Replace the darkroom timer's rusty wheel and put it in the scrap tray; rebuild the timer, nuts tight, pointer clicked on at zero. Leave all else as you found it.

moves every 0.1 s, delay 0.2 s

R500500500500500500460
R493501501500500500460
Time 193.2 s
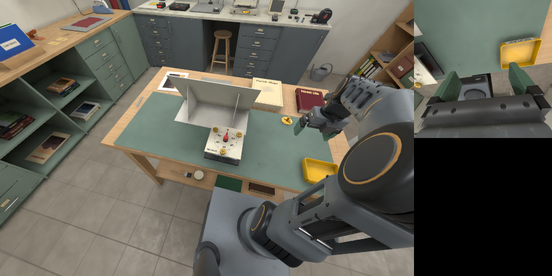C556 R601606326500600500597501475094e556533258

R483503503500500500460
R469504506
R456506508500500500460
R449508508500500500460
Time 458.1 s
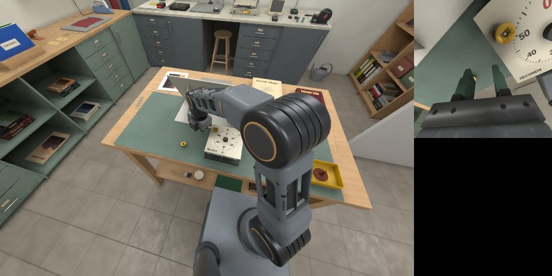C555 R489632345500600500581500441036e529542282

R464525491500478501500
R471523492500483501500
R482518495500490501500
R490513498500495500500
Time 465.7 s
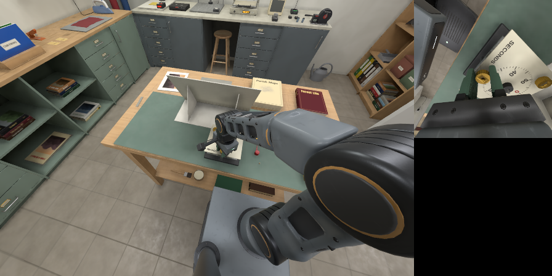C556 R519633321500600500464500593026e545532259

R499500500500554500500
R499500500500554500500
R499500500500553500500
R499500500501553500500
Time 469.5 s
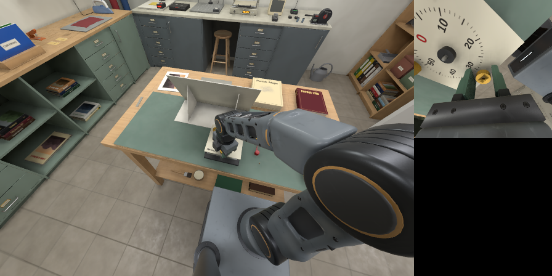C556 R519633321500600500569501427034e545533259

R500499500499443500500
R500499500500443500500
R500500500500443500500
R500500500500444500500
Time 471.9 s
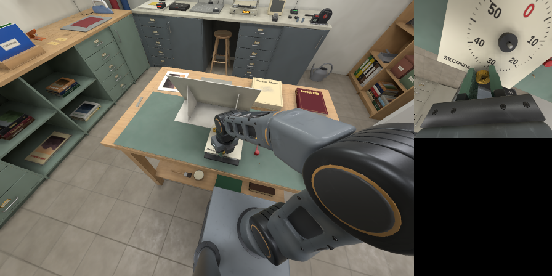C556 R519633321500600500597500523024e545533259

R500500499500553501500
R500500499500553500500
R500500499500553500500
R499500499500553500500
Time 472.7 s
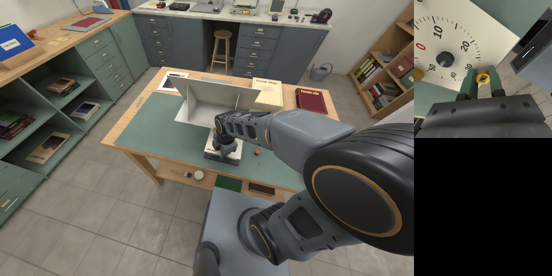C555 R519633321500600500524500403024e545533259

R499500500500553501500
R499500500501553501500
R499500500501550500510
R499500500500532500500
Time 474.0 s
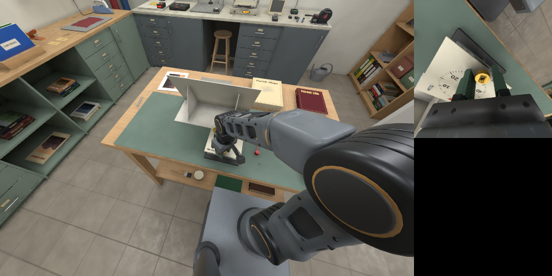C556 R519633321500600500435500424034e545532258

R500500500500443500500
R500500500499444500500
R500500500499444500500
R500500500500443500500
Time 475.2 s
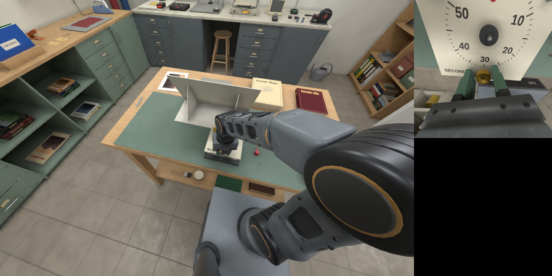C556 R519633321500600500597500522034e545533259

R501500500500443500500
R500501500499443500500
R500500500499444500500
R500500500500446500486
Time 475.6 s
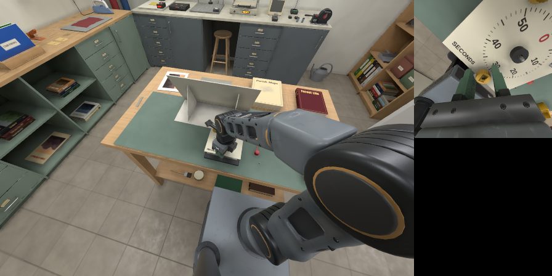C556 R519633321500600500548500587034e545533259

R500500500501459500500
R500500500500474500500
R500500500500488500500
R500500500500500500500
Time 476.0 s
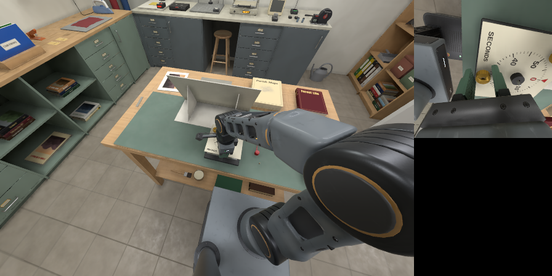C555 R519633321500600500483500598028e545533259

R500500500500521500500
R500500500500541500500
R500500500500552500500
R500500500500553500500
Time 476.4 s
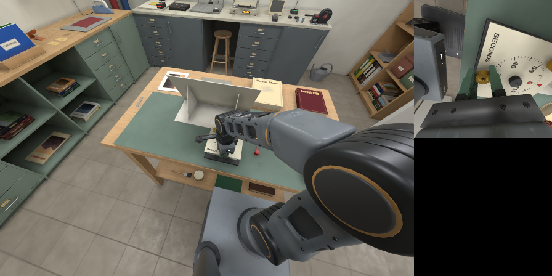C556 R519633321500600500497500600026e545533259

R500500500500553500500
R500500500500553500500
R500500500500553500500
R500500499500553500500
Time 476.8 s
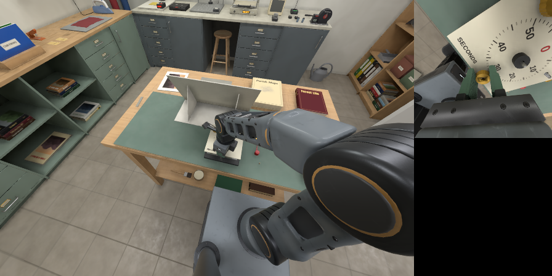C556 R519633321500600500568500573026e545533259

R500500499500553500500
R500500499500553500500
R500500499500553500500
R500500499500554500500
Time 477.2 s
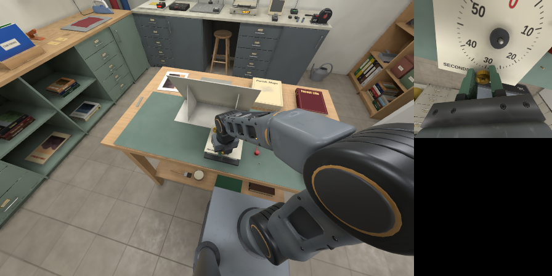C556 R519633321500600500600500504026e545533259

R500500499500553500500
R500500499500553500500
R499500499501553500500
R499500500501553500500
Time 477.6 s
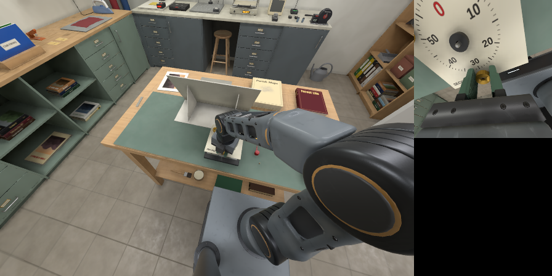C556 R519633321500600500580500439026e545533259

R499500500500553500500
R499500500500553500500
R499500500500553501500
R499500500500553501500
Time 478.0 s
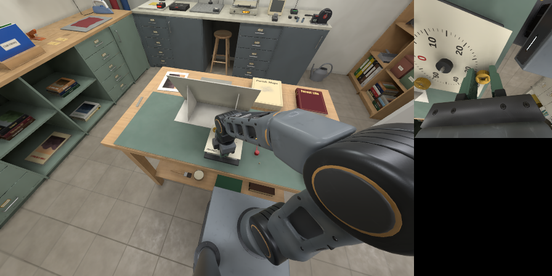C555 R519633321500600500504500400026e545533259

R499500500501553500500
R499500500500550500510
R499500500500532500508
R499500500500513500500
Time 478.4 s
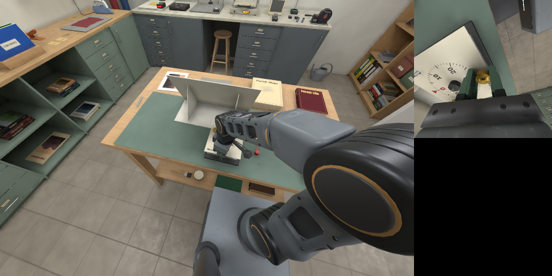C556 R519633321500600500433500425026e545533259

hold
hold
hold
hold
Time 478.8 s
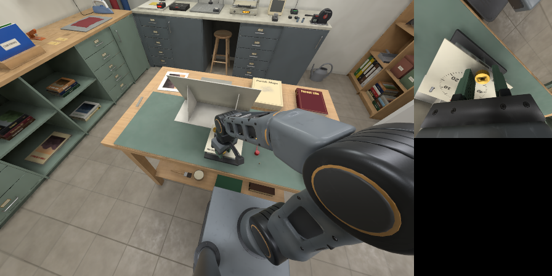C556 R519633321500600500420500440036e545533259

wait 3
R500500500500477500500
R500500500500453500500
R500500500500444500500
R501499500500444500500
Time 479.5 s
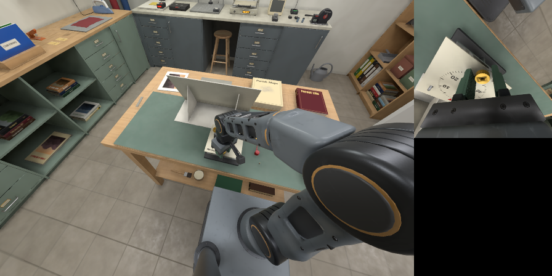C556 R519633321500600500435500424034e545533259

R501499500500444500500
R500500500500443500500
R500501500500443500500
R500500500500444500500
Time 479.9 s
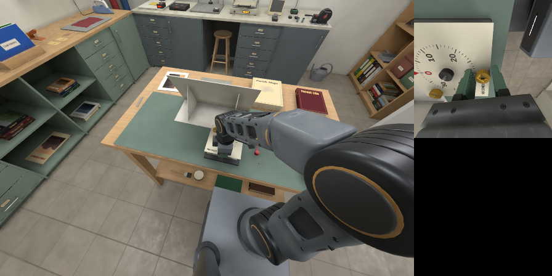C555 R519633321500600500513500401034e545532259

R500500500499444500500
R500500500499444499500
R500500500500443499500
R500500500500443500500
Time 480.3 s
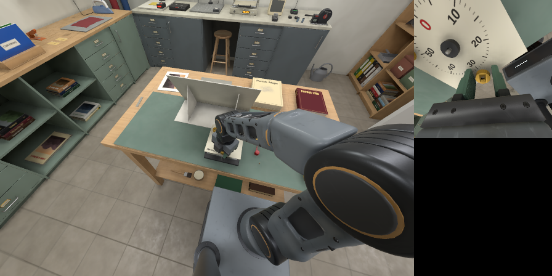C555 R519633321500600500576500435034e545533259

R500500500500443500500
R500500501500444500500
R500500500500444500500
R501500500499444500500
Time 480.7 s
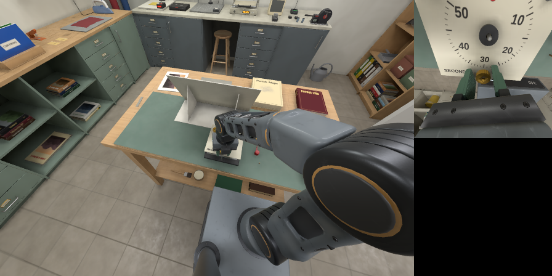C556 R519633321500600500597500523034e545533259

R500500500499443500500
R500500500500443500500
R500500500500443500500
R500499500500446500487
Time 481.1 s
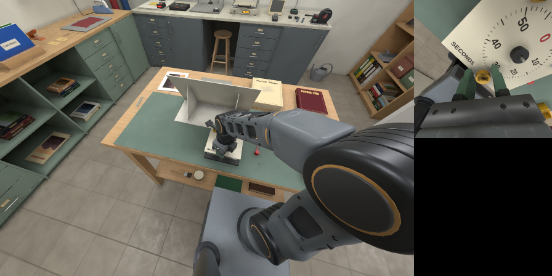C556 R519633321500600499548501588034e545533259

R500500500500459500500
R500500500500474500500
R500500500500488500500
R500500500500500500500
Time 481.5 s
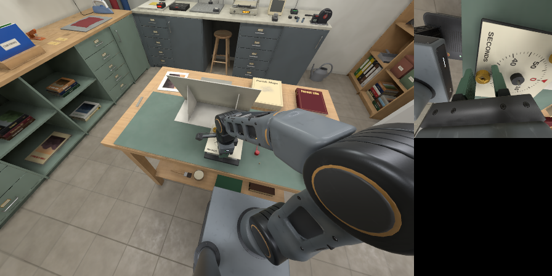C555 R519633321500600500482500598029e545533259

R500500500501521500500
R500500500501542500500
R500500500500552500500
R500500500500553500500
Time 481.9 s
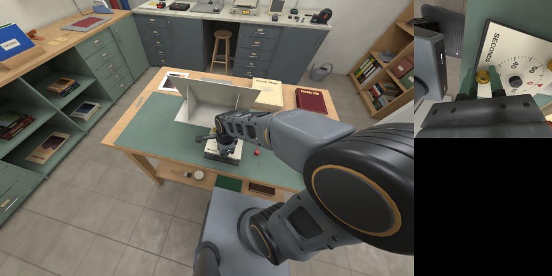C556 R519633321500600500497500600025e545533259

R500500500500553500500
R500500500500553500500
R500500500500553500500
R500500500500553500500
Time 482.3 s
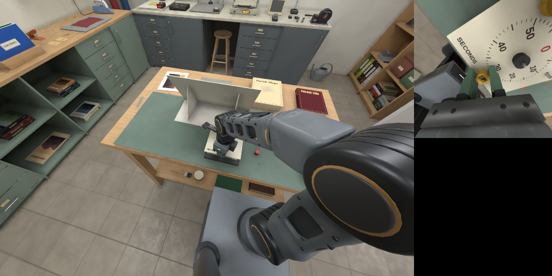C556 R519633321500600500568500573025e545533259

R500500500500553500500
R500500499501553500500
R500500499501553500500
R500500499500553501500
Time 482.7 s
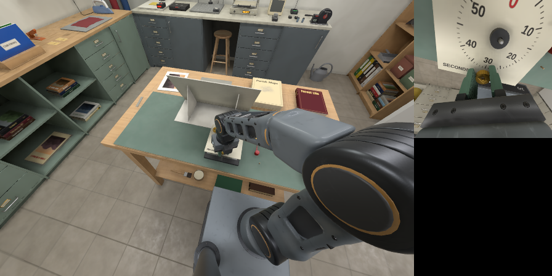C556 R519633321500600500600500504025e545533259

R500500499500553501500
R500500500500554500500
R500500500500553500500
R499500500500553500500
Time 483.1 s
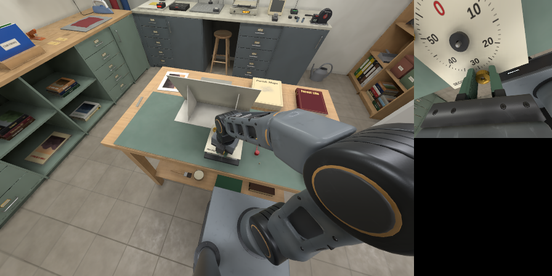C556 R519633321500600500574500432025e545533259

R499500500500553500500
R499500500501553500500
R499500500501553500500
R499500500501553501500
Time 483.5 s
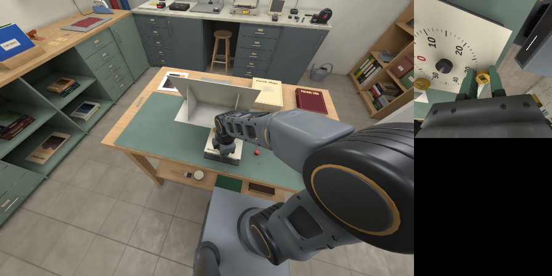C556 R519633321500600500504500400025e545533259

R499500500500553501500
R500500500500549500510
R500500500500532500509
hold
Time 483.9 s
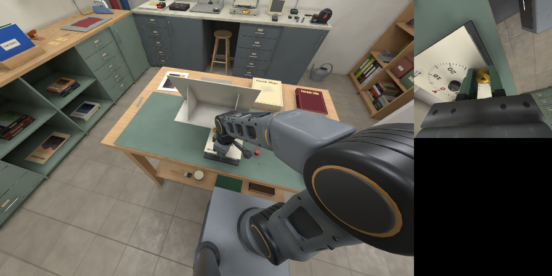C555 R519633321500600500433500426025e545533259

R500500500500502500500
hold
hold
hold
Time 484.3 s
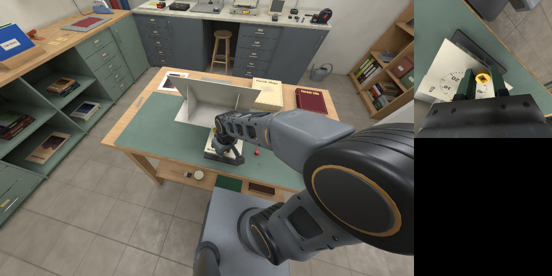C556 R519633321500600500420500440034e545533259

hold
R500500500500477500500
R500500500500454500500
R500500500500444500500
R500500500500443500500
R500500500500443500500
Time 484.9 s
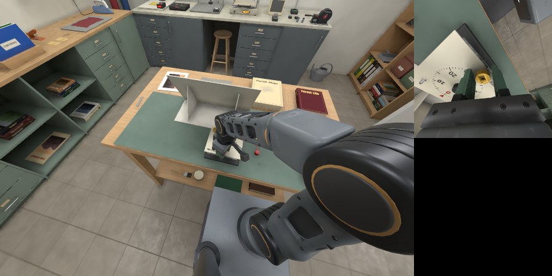C556 R519633321500600500452500412034e545533259

R500500500500444500500
R500500500499444500500
R500500500499444500500
R500500500500443500500
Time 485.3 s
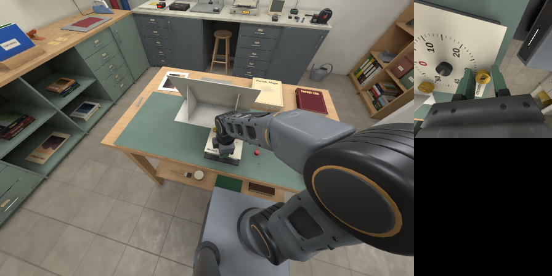C555 R519633321500600500533500406034e545533259

R500499500500443500500
R500499500500443500500
R500500500500444500500
R500500500500444500500
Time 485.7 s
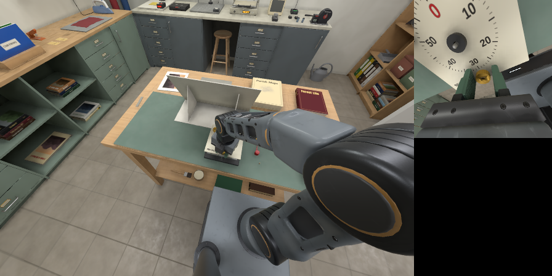C555 R519633321500600500592500462034e545533259

R500500500500443499500
R500500500500444499500
R500500500500443500500
R500500500500444500500
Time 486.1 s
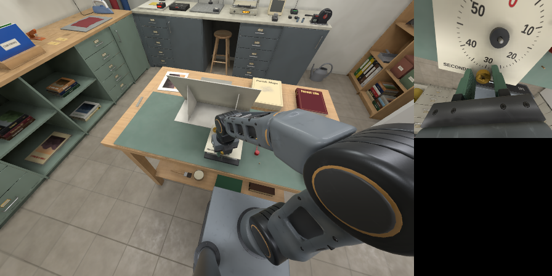C556 R519633321500600500591500542034e545533259

R501500500500444500500
R500500500499443500500
R500500500500446500487
R500500500500459500500
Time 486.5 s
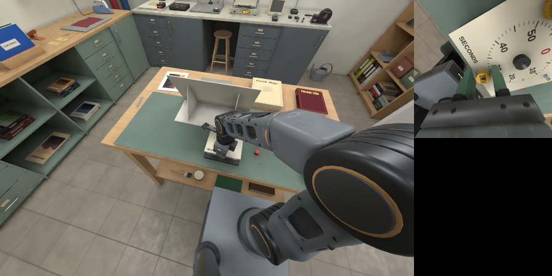C555 R519633321500600500530500595034e545533259

R500500500500474499500
R500500500500487499500
R500500500500499500500
R501500500500521501500
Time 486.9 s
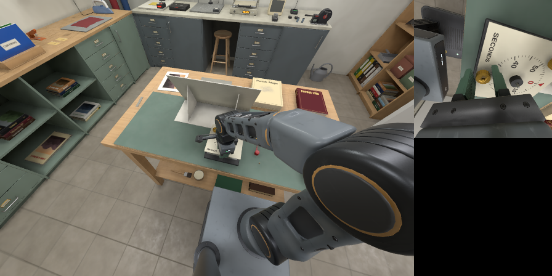C556 R519633321500600500477500597032e545533259

R500500500500542500500
R500500500500552500500
R500500500501553500500
R500500500501553500500
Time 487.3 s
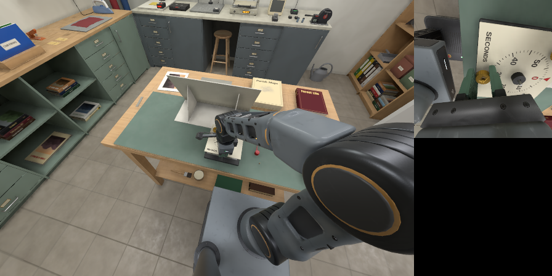C556 R519633321500600500516500599026e545533259

R500500500500553500500
R500500499500553500500
R500500499500553500500
R500500499500553500500
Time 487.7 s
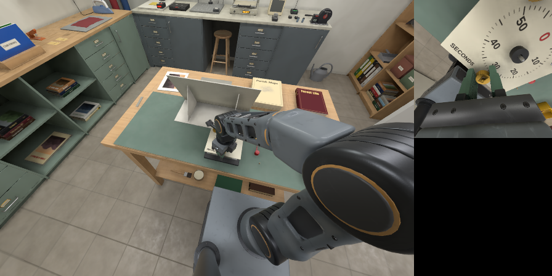C556 R519634321500600500581500559026e545533259

R500500499500554500500
R500500499501553500500
R500500499501553500500
R500500499500553501500
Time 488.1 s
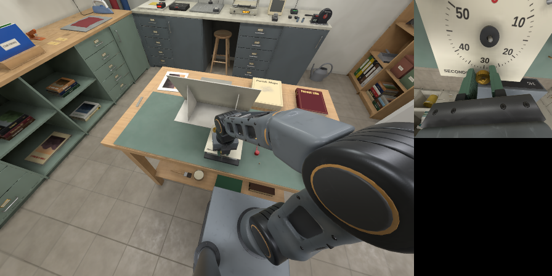C556 R519634321500600500599500484026e545533259

R499500499500553501500
R499500499500553500500
R499500500500553500500
R500500500500553500500
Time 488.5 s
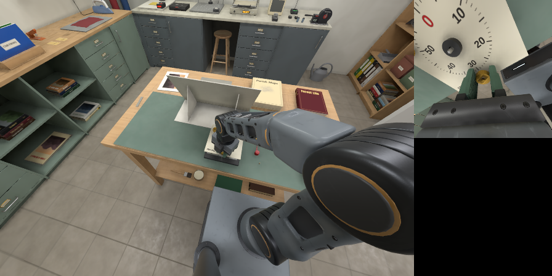C556 R519634321500600500559500419026e545533259

R500500500501553501500
R500500500501553501500
R500500500500553500500
R500500500500554500500
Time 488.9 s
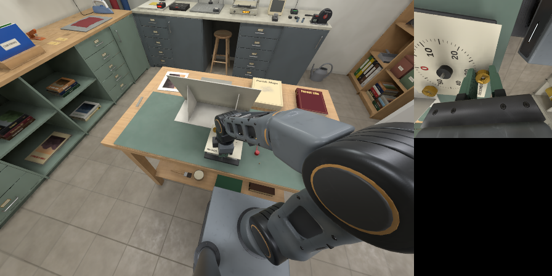C556 R519634321500600500485500401025e545533259

R500500500500549500510
R500500500500531500500
R500500500500512500500
hold
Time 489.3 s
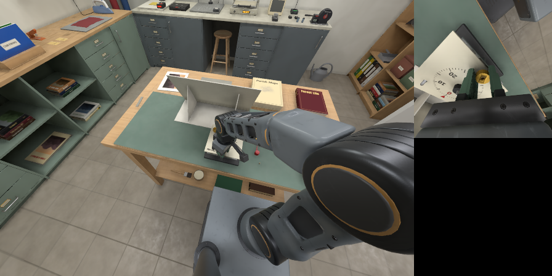C556 R519634321500600500423500436024e545533259

hold
hold
hold
hold
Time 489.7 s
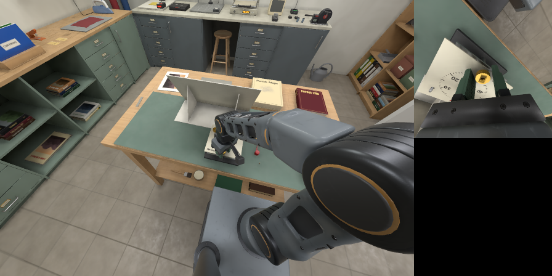C556 R519634321500600500420500440034e545533259

R500500500500477500500
R500500500500454500500
R500500500500444500500
R500499500500443500500
R500499500500443500500
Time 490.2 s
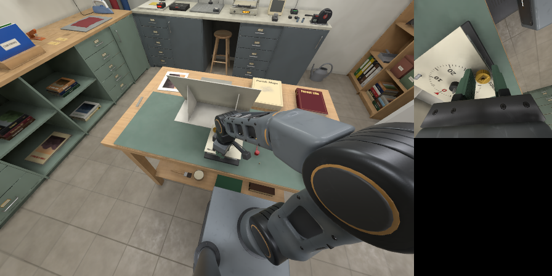C556 R519634321500600500462500408034e545533259

R500500500500444500500
R500500500500444500500
R500500500500444499500
R500500500500444499500
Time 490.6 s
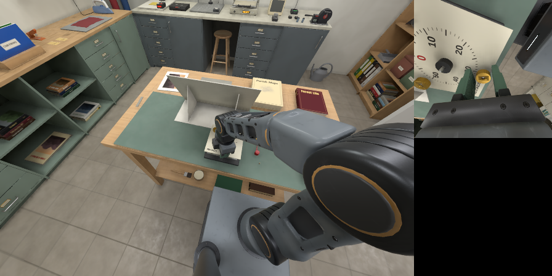C556 R519634321500600500543500410034e545533259

R500500500499443500500
R501500500499444500500
R501500500500444500500
R500500500500443500500
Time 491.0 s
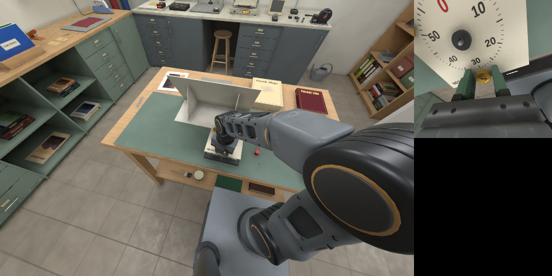C556 R519634321500600500596500471034e545533259

R500500500500443500500
R500500500500443500500
R500500499500444499500
R500500500500444499500
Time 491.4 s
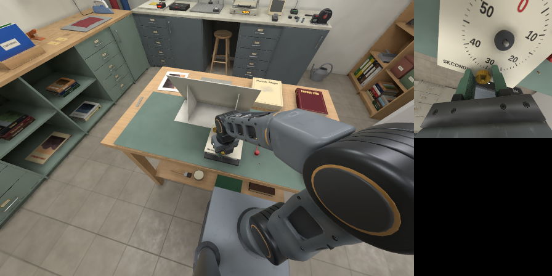C556 R519634321500600500586500552034e545533259

R500500500500444500500
R500500500500443500500
R500500500500446500485
R500500500500459500500
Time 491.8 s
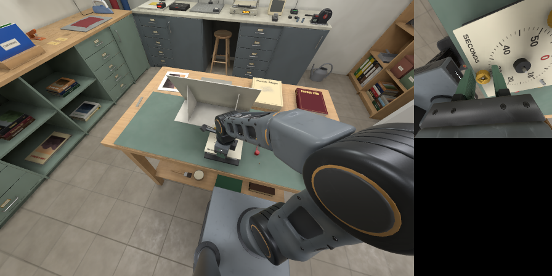C556 R519634321500600500519500598034e545533259

R500500500500474500500
R500500500500488500500
hold
hold
